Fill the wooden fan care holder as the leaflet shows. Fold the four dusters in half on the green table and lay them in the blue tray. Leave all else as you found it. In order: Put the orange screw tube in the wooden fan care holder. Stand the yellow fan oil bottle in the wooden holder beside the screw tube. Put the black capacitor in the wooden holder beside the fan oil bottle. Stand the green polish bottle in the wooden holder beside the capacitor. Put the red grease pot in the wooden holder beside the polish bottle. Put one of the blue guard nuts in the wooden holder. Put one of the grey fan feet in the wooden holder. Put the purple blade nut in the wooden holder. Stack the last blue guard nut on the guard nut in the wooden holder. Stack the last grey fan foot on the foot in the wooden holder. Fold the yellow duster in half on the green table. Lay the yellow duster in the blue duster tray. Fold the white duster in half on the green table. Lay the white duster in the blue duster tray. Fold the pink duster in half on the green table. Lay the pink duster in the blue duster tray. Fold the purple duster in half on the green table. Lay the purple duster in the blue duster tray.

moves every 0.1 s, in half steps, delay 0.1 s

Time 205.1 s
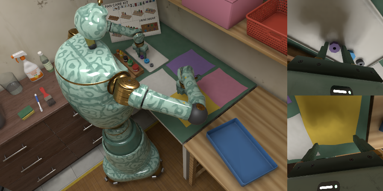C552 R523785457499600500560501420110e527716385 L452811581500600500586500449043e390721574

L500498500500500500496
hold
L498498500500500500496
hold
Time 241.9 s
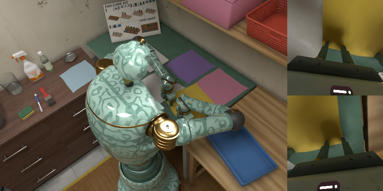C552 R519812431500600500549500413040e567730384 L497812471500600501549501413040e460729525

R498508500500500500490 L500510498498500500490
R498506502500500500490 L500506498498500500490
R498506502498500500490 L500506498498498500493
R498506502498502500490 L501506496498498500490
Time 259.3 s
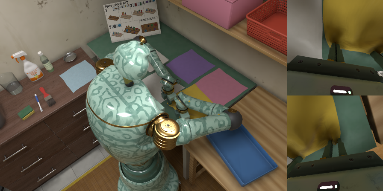C552 R516812435500600501525501403018e566734386 L498811469500600500549500413002e462728524

hold
hold
hold
R501506496498500500496
hold
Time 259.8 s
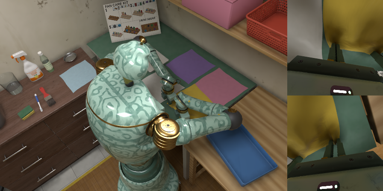C552 R516812435500600501525501403008e566734386 L498811469500600500549500413002e462728524

hold
hold
hold
R500500500500500500500
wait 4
R500500498500500500503
R500502498500500500495
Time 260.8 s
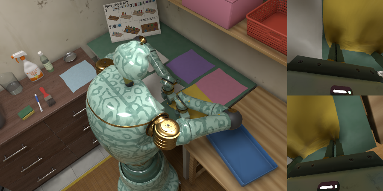C552 R516812435500600501525501403008e566734386 L498811469500600500549500413002e462728524

R500502500500500500495
hold
hold
hold
hold
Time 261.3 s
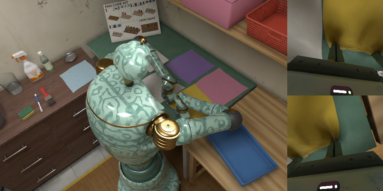C552 R516812435500600501525501403003e566734386 L499811469500600500549500413002e462728524

hold
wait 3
R503488494498490500500 L500494500
R508474489498482500500 L500486502
R512464488498478498500 L502474502
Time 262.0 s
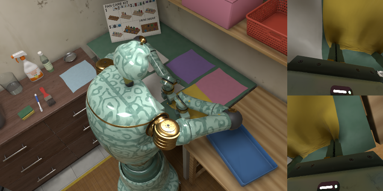C552 R516811435500600500528500404003e566733386 L499810469500600500549500413002e462728524

R514462490500476498500 L505466505
R520458491500476500500 L511458510
R529454494498480500500 L518454515
R534454501496488499500 L525454520
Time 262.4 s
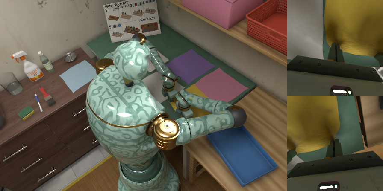C552 R519803433500600502544501410003e569725384 L500803469501600499548499413002e462724525

R537456510 L528456527
R542460514 L534460531
R548466515 L540466532
R552472518 L543472535
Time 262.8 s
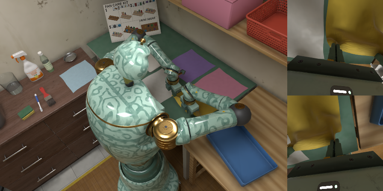C552 R526793437499600502550502413004e570717381 L508794473501600498548498413002e462717525

R556478521 L545478537
R557484523 L549486538
R559492523 L551492540
R558498521 L549498538
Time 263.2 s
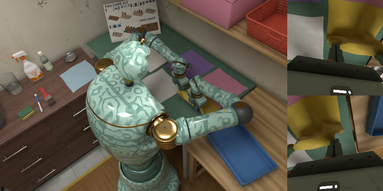C552 R537788443499600501550502413004e571712380 L518789479501600498548498413002e465713524

R552502518 L541504535
R533504507 L522504526
hold
R505502493
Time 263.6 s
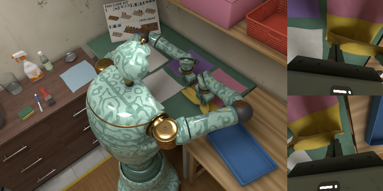C552 R547788448499600501550502413004e570712381 L528789484501600498548498413002e469713521

hold
hold
hold
hold
R511502496493502503500 L502502512501496506500
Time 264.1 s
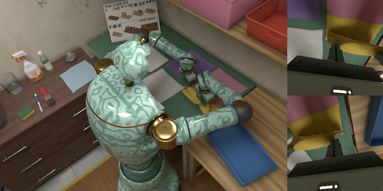C552 R547788448499600502550502413004e570712381 L528789484501600498548498413002e469713521

R520504501493502507500 L512506516499494510500
R527508508491502509500 L519510519496492514500
R533512511488502512500 L523514520494490515500
R532518513488502514500 L523520520494490515500
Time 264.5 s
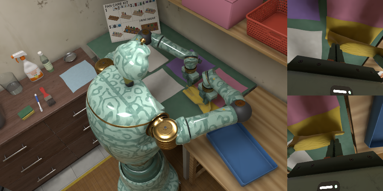C552 R551789450493600498549502413003e570713383 L532790486494600494552498415002e472714519

R530524513488502512500 L521526519492490515500
R527530510490502513500 L520530517492488515500
R523534510490502513500 L518534517494488515500
R521540507490502515500 L514540514494490515500
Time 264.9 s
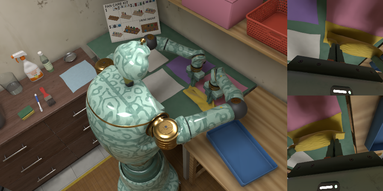C552 R556795454481598491548501412003e568717388 L537795489484598486559498420002e478719513

R518542505490502515500 L510544512492490515500
R514540504490502513500 L509542507492490513500
R510538501491502509500 L505538507494490511500
R504530499493502507500 L499532506497492510500
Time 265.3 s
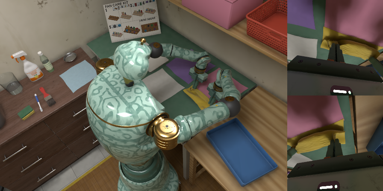C552 R559805455470594484547501412003e563725398 L540805490475594476566499425002e486729501

R502522498495500505500 L497522504497494506500
R503512496 L497510504499498504500
hold
hold
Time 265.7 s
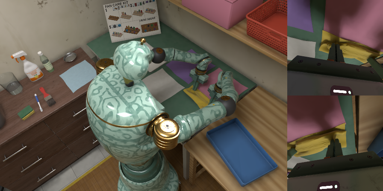C552 R559807456467593483547501412003e561728400 L540808490473593474568499426002e488732497

hold
R495494491 L490492499
R488484486498500500500 L483484491e485476534
R481472481 L476474486
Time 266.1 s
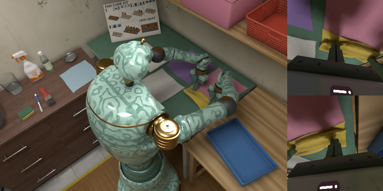C552 R559807455467593483547501412003e562727399 L539807489473593474568499426002e487731498

R475466476 L468466481
R474466474498498500500 L465462477500500502500
R473464476 L465462477
R471464475 L465464479
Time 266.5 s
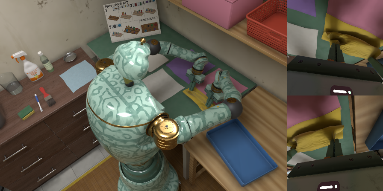C552 R553800451467593482548500412003e566723393 L533800485473593474568499426002e482724508

R471464475498500502500 L465464477500500502500
R472466473 L465464477
R471466475498498502500 L465466477500500502500
R469470475 L463468476
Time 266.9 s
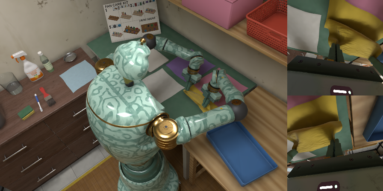C552 R547792446466592482549500413003e568718387 L526792479473593474568499426002e477719514

R468472473 L461470474500500502500
R468474471 L462474472
R466478471498498502500 L462478472499500504500
R466482471 L460482472497500504500
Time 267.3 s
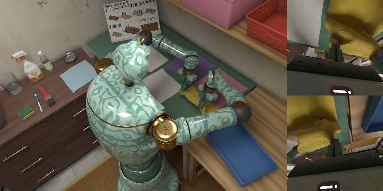C552 R539786440466592481550500413003e570714381 L517786473472592474567500426002e472715519

R464484470498498502500 L456486471497500504500
R462488470 L454488469
R460490468498498502500 L456490469499500504500
R459492465e503510482 L456492467
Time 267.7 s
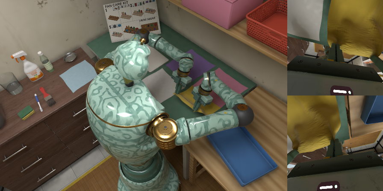C552 R531783434465592480551501414003e571714377 L508784466471591472567499426002e468715522

R460494468496500501500 L454494467497500504500
R460494468495500503500 L452494467
R458494467 L454494469
R462494470498498502500 L458494469499500504500
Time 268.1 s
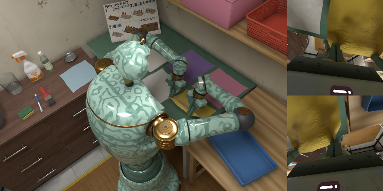C552 R524782428464591479551500414003e572715375 L500783460470591471567499426002e466715523

R468494473 L462494472
R475496478 L469496479498500502500
R482496483498500502500 L478496487
R489498490 L487498492500500502500
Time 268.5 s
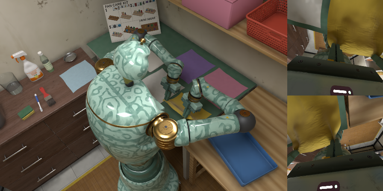C552 R517781423463590478552500415003e572716373 L493782455469590470568499426002e465716524

hold
hold
hold
hold
R508500503498500502500 L503502505497500504500
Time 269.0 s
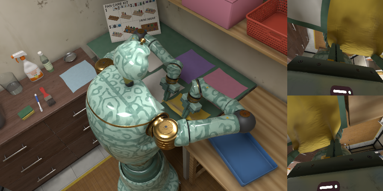C552 R516781423463590477552500415003e572717373 L493781454468590470568499426002e464716524

R517502511497500506500 L511504510495500507500
R526504518495502509500 L520506515492500511500
R531506521492502511500 L524510518490500513500
R533510523490502511500 L525516520488500512500
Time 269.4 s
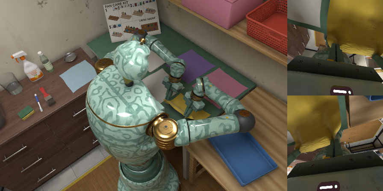C552 R520782426458587475551501414003e572717373 L496782457463587466568499426002e465717524

R533514523492502511500 L525520520490500511500
R531518521493502509500 L522520517493500509500
R530520519493502507500 L518520515495500507500
R528522518495502507500 L518522515495498507500
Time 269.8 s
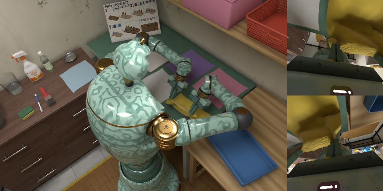C552 R527785430450582471550500414003e571719377 L501786460457581459568499427002e468721522

R526524518495502507500 L518524515495498507500
R526528518495502505500 L518526515495500507500
R528528516495502505500 L518528515495500505500
R528530516497502506500 L518528517495500507500
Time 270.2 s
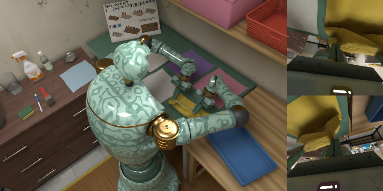C552 R533790435445578469549500413003e569722383 L506791463454577456569499427002e471724519

R526530516495502505500 L518528517495500507500
R526528516495502505500 L516526515495500505500
R522524513495500505500 L512522512497500506500
R517520511 L508518511497500504500
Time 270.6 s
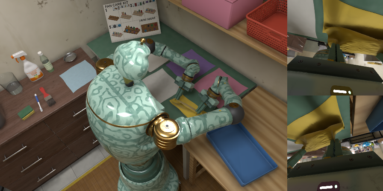C552 R538796438440574468548501412003e567726389 L510797466451573452569499428002e474728515

R513514506498500500500 L507514509499500504500
R508508501 L503508505500500502500
hold
hold
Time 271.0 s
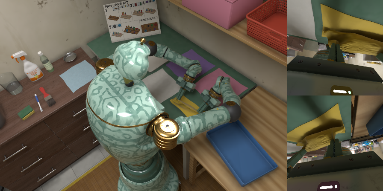C552 R540799440439572467548500412003e565728392 L512799468450571451569499428002e476730512

R502500498 L496500501
hold
R506502501500502500500 L501500504
R510502503498504500500 L505502507
R515504506498504500500 L509504509502498502500
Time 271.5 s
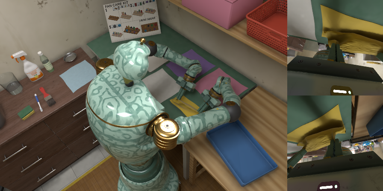C552 R540799440439572468547501412003e565728392 L512799468450571451569499428002e476730512

R517504509498506500500 L510504514
R519504511498506500500 L512504514500498500500
R519504511498506500500 L512504514500498500500
R517504509500506500500 L510504512502498500500
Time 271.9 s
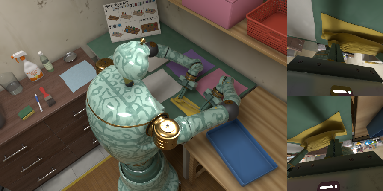C552 R543799443437571470543500410003e564729395 L515800470451571449571499429002e478730510

R515504506498506498500 L510504512502498500500
R514502504498504498500 L507504509
R510502503 L503504507
R506502501 L501502504
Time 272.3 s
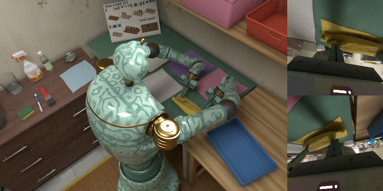C552 R546800445435571472540501408003e562730397 L518801472452571449572499430002e480731508

R504500499
hold
hold
R495488493501500496500 L490488499504500499500
R488474486503496490500 L485474494507502495500
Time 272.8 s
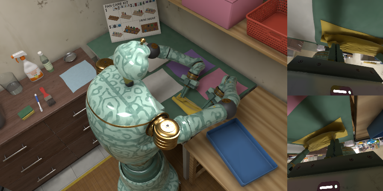C552 R546800445435571472540500408003e562730398 L518801473452571449572499430002e480731508

R481460481506494487500 L479462489509504491500
R475452478506492485500 L476454486512504490500
R473448476507492483500 L476448484512504488500
R473446476507492483500 L474448484512506488500
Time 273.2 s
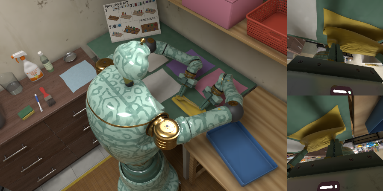C552 R542793442442577473544501410003e567723389 L515793470455577455570499429002e475725515

R473444476506490485500 L474448484514506490500
R473444476506490485500 L474448484514504490500
R473446478508492485500 L476448484512504488500
R473446478508492485500 L476446484512506488500
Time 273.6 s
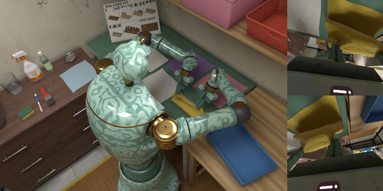C552 R536781437454585474550501413003e570715382 L510782467462585464568499426002e470716520

R471444477506492485500 L474446484512506490500
R473442478506494487500 L474446484509506491500
R473442478508494487500 L474448484509504491500
R473442478508494487500 L474448484510504489500
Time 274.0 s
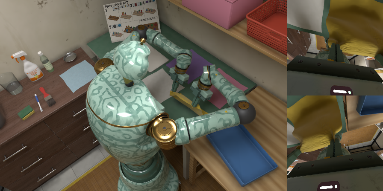C552 R530769433464591477554501416003e571707377 L505771463468591472565499424002e467708522

R473444478506494487500 L474446482510506489500
R473444480506494489500 L474446484509506491500
R475448480506494489500 L476452486509504491500
R476454482505496491500 L480456487509504491500
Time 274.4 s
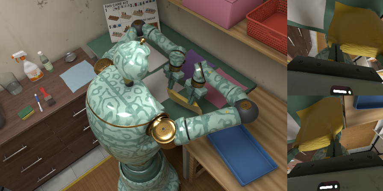C552 R525757429474595482558500419003e571699373 L500760460475595480562499421002e465699523

R482462485505498493500 L483466489507502495500
R488472488503498494500 L487476492505502497500
R493486493501498496500 L493488495
L496494499
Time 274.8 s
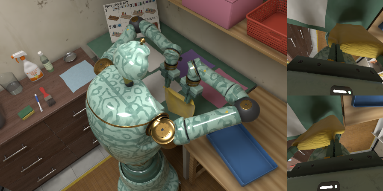C552 R521749426480597485560501420003e570693372 L497753457480597484560500420002e464694522

hold
hold
hold
hold
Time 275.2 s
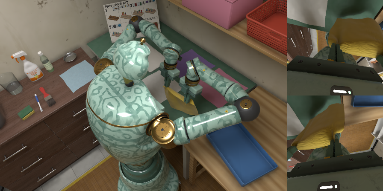C552 R520749425480597485561500420003e570693372 L497752457480597485560500420002e464693522

hold
hold
hold
hold
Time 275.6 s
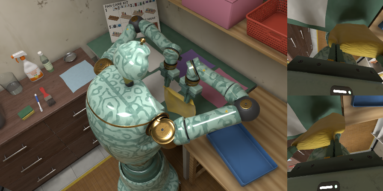C552 R520749425480597485561500420003e570693372 L497752457480597485560500420002e464693522

hold
hold
hold
hold
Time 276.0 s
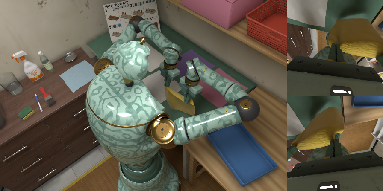C552 R520749425480597485561500420003e570693372 L497752457480597485560500420002e464693522

hold
hold
hold
hold
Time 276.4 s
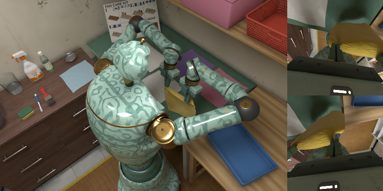C552 R520749425480597485561500420003e570693372 L497752457480597485560500420002e464693522

hold
hold
hold
hold
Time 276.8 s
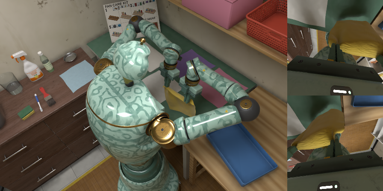C552 R520749425480597485561500420003e570693372 L497752457480597485560500420002e464693522

hold
hold
hold
hold
